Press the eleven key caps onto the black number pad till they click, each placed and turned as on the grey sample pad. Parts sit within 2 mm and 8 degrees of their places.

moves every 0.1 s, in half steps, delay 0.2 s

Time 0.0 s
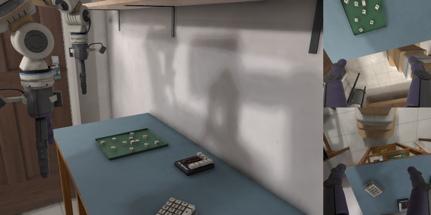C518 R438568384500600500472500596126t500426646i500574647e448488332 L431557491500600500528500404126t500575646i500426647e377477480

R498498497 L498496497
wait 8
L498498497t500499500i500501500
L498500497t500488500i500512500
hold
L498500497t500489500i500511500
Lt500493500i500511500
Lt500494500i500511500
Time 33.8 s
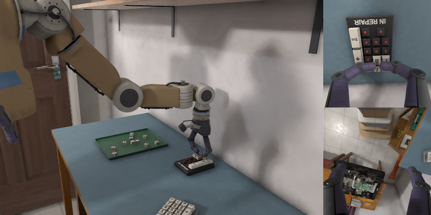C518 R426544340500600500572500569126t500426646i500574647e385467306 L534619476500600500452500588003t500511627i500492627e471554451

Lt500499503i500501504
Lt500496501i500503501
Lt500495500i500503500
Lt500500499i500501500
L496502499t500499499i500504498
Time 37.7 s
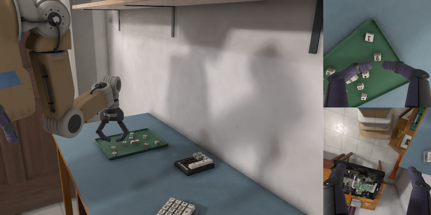C518 R426544340500600500572500569126t500426646i500574647e385467307 L452618503499600500400499507018t500518630i500483631e427572442

hold
L496516503500500498500
L495532505
L495532505
L496522503
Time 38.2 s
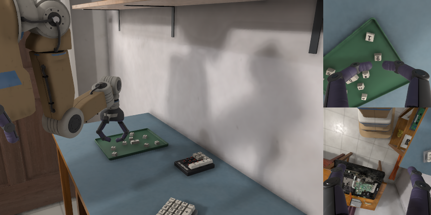C518 R426544340500600500572500569126t500426646i500574647e385467307 L452619503500600500400500507018t500518630i500483631e427572441

L498512500
Lt500494500i500505500
L496500501
Lt500495500i500505500
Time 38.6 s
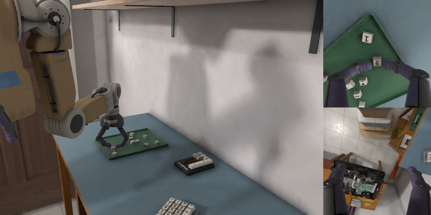C518 R426544340500600500572500569126t500426646i500574647e385467307 L452625504500600500400500507018t500518630i500483631e428572441

L498498500t500497500i500505500
Lt500500499i500504498
Lt500499498i500505497
Lt500497497i500507496
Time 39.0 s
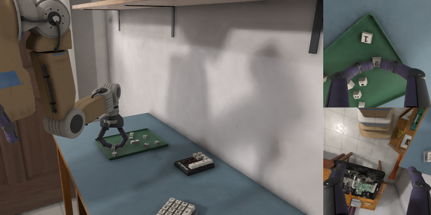C518 R426544340500600500572500569126t500426646i500574647e385467307 L452625504500600500400500507010t500513631i500487632e428572441

Lt500496498i500506497
hold
Lt500495498i500507497
Li500508496
L500494498
L511474494500504500500t500494497i500510495
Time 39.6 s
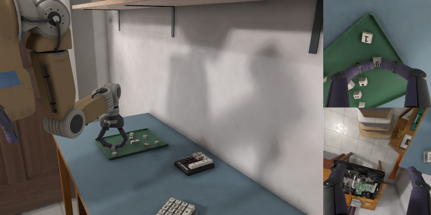C518 R426544340500600500572500569126t500426646i500574647e385467307 L452625504500600500400500507010t500513630i500487631e428572441

L529454488500510500500
L557448478500520500500t500493496i500511494
L586456468500530500500
L613472458500540498500
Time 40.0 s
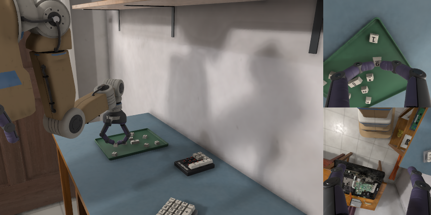C518 R426544340500600500572500569126t500426646i500574647e385467307 L456619502500600500401500512009t500513630i500487631e428572441

L628486451498544498500
L636492448498546498500
L638494448500548498500
L640496448500548498500
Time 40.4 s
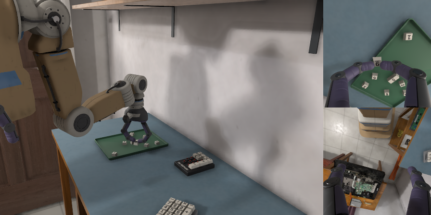C518 R426544340500600500572500569126t500426646i500574647e385467307 L480615493499600500408499538009t500513630i500487631e434571444

L638496448498548498500
L636496448498546498500
L632496449499546496500
L622496452499542496500
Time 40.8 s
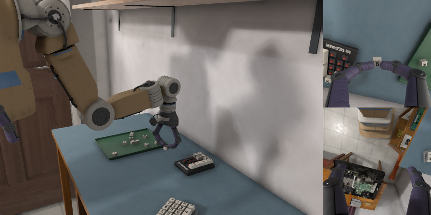C518 R426544340500600500572500569126t500426646i500574647e385467307 L508615483499600500426499567009t500513630i500487631e449567447

L605498459499536496500
L577498471499526496500
L546498483497518496500
L521498491
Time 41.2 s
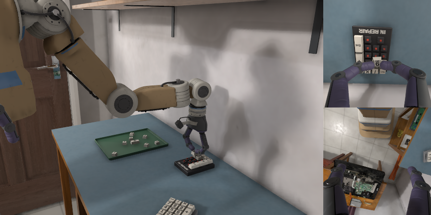C518 R426544340500600500572500569126t500426646i500574647e385467307 L532615474499600501447499585009t500513630i500487631e467558449

hold
hold
hold
hold
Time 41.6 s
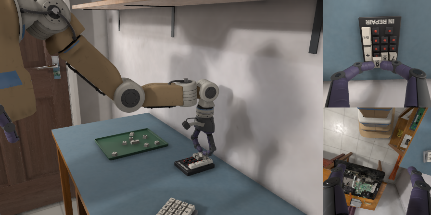C518 R426544340500600500572500569126t500426646i500574647e385467306 L537615472500600500451500587009t500513630i500487631e473553449

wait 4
L495504497502502500500
L495514497502504500500
L495518497
L496514499
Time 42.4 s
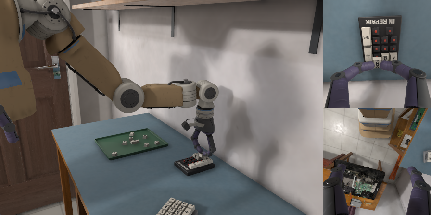C518 R426544340500600500572500569126t500426646i500574647e385467307 L537617472500600500452500588009t500513630i500487631e472554449

L498508500
L496502501t500494496i500509495
L498498500t500498499i500503499
Lt500501500i500499500
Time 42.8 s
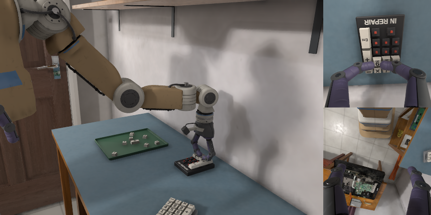C518 R426544340500600500572500569126t500426646i500574647e385467307 L537620472500600500453500588009t500513630i500487631e472554449

Lt500504500i500497500
Lt500505500i500495500
Lt500503500i500496500
hold
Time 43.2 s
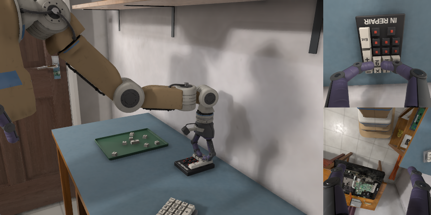C518 R426544340500600500572500569126t500426646i500574647e385467307 L537620472500600500453500588013t500516630i500486631e473554449

hold
Lt500498500i500501500
L496490499t500496499i500504498
L496486501t500494500i500505500
L496488501i500505500
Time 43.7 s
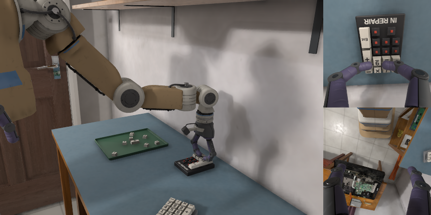C518 R426544340500600500572500569126t500426646i500574647e385467307 L537620472500600500453500588016t500517630i500484631e473554449

Li500504501
Lt500497500i500505500
Lt500497500i500505500
Lt500496500i500505500
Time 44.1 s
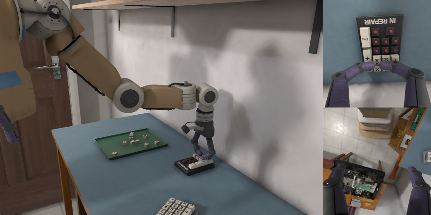C518 R426544340500600500572500569126t500426646i500574647e385467307 L537619472500600500453500588006t500511630i500489631e472554449

Lt500496500i500505500
L496502501t500498500i500501500
L496510501t500498498i500505497
L496512501t500498498i500504497
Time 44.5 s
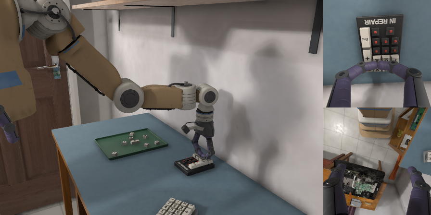C518 R426544340500600500572500569126t500426646i500574647e385467307 L537619472500600500453500588000t500507631i500494631e472554449

L498512498t500497498i500506497
L496512499t500495498i500509496
Lt500493497i500511495
Li500511495
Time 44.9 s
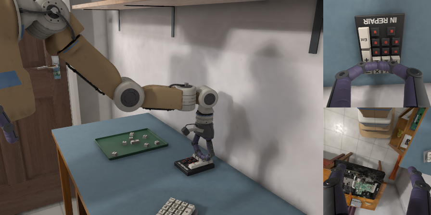C518 R426544340500600500572500569126t500426646i500574647e385467307 L537621472500600501453500588000t500507629i500495629e473553449

hold
L496506499
L495492497t500497498i500506497
L494476499t500503500i500498500
L487468508500490500500t500510502i500489501
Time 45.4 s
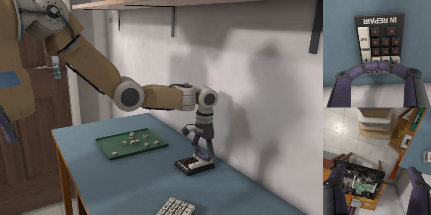C518 R426544340500600500572500569126t500426646i500574647e385467307 L537621472500600501453500588000t500506628i500495629e473553449

L473468520500478500500t500510502i500488501
L451476539500458500500t500507501
L434482560500440500500
L418490578500424500500
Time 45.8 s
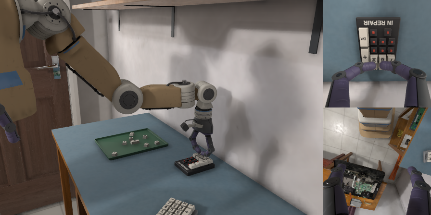C518 R426544340500600500572500569126t500426646i500574647e385467307 L535616474500600500447500585010t500515630i500488630e471555449

L407494588500412500500
L402496591500406502500
L400496593500406502500
L400496595500404502500
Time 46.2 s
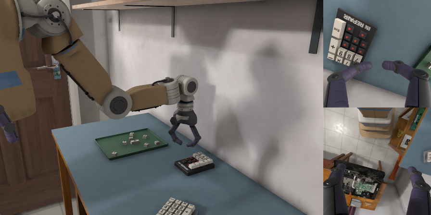C518 R426544340500600500572500569126t500426646i500574647e385467307 L519614489501600500412501548018t500517630i500483630e461560452

L400498593500406502500
L400498593500406502500
L400498595502406502500
L400496595502404502500
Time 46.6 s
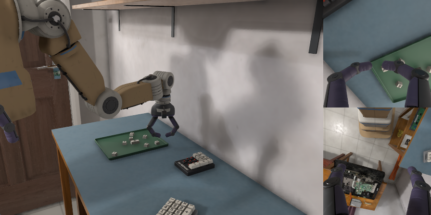C518 R426544340500600500572500569126t500426646i500574647e385467307 L499614507501600499401500483018t500517630i500483630e453562459

L400498593502406502500
L411504583502416502500
L423508572502428502500e505464548
L445514550500446502500e509468537
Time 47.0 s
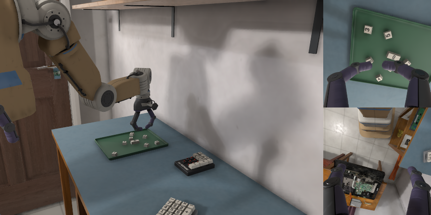C518 R426544340500600500572500569126t500426646i500574647e385467306 L479614527501600500433500426018t500517630i500483630e447559468

L466516531500466502500e510476525
L482512515502484502500e508488511
Le505496503
hold
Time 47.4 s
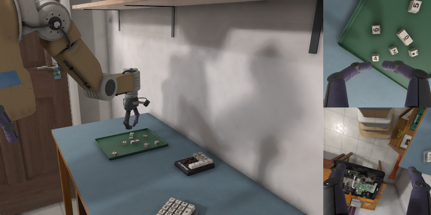C518 R426544340500600500572500569126t500426646i500574647e385467306 L468617537501600499466499406018t500517630i500483630e448553476

hold
L500514498
L500530498500502500500
L500532498
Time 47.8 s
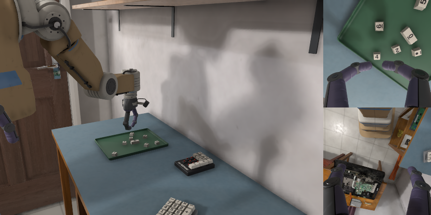C518 R426544340500600500572500569126t500426646i500574647e385467306 L467618539500600500469500405018t500517630i500483630e448553476

L500522498
L500510498
L498504500t500494500i500505500
hold
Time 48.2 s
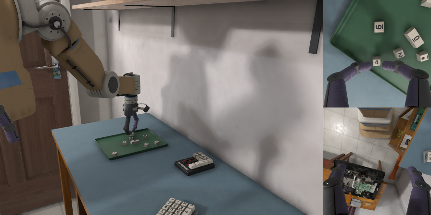C518 R426544340500600500572500569126t500426646i500574647e385467306 L467624538500600500469500405018t500517630i500483630e450552476

Li500505500
Lt500502500i500501500
Lt500499498i500504498
Lt500498498i500505497
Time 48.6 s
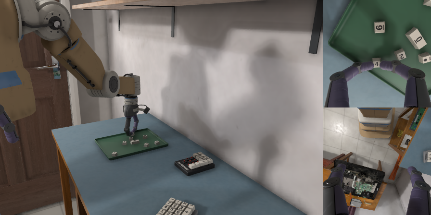C518 R426544340500600500572500569126t500426646i500574647e385467306 L467625538500600500469500405011t500514630i500486631e450552476

Li500505497
Lt500497499i500505498
Lt500496498i500506497
Li500507497
Lt500495497i500508496
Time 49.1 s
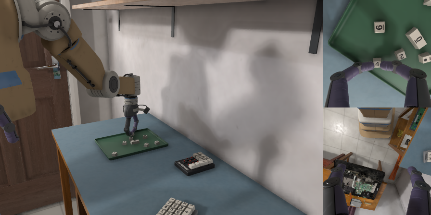C518 R426544340500600500572500569126t500426646i500574647e385467306 L467625538500600500469500405010t500513630i500487630e450552476

L497492496
L507472489500496500500t500494497i500510495
L519452477500490500500
L540448456500482500500t500493496i500511494
L561456435498476500500
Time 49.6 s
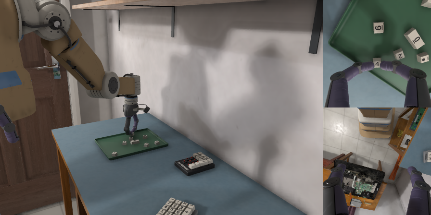C518 R426544340500600500572500569126t500426646i500574647e385467306 L468623538500600500470500405010t500513630i500487630e450553475

L581472416498468500500
L592484406498464498500
L597494399498460498500
L599496399498460498500
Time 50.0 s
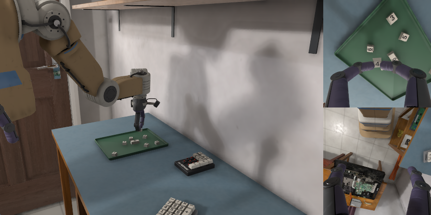C518 R426544340500600500572500569126t500426646i500574647e385467307 L480615526499600501485501401009t500513630i500487630e450557470

L599496399498460498500
L595496402498462498500
L595494402500462498500
L595496402500462500500
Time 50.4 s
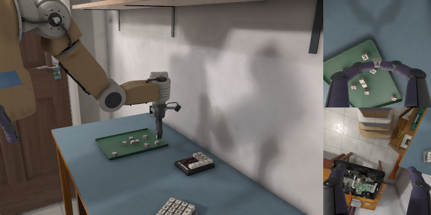C518 R426544340500600500572500569126t500426646i500574647e385467307 L500615506500600501512501401009t500513630i500487630e458557463

L584496411500466498500
L572496423498470498500
L551498444498478498500
L529498466500486498500
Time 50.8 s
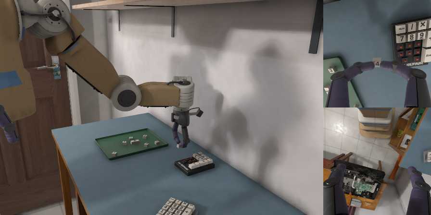C518 R426544340500600500572500569126t500426646i500574647e385467307 L520615486499600501538501407009t500513630i500488630e472553453

L512498484
hold
hold
hold
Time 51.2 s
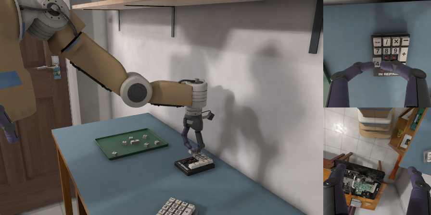C518 R426544340500600500572500569126t500426646i500574647e385467307 L528616478500600501548501412009t500513630i500488630e479549446

hold
hold
hold
L494496499
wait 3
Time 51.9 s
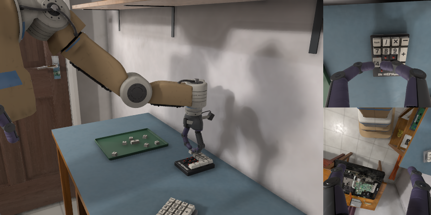C518 R426544340500600500572500569126t500426646i500574647e385467307 L528616478500600500548500412009t500513630i500488630e479549446

L496502499
L498512498500502500500
L498516498
L498512498
L496506501
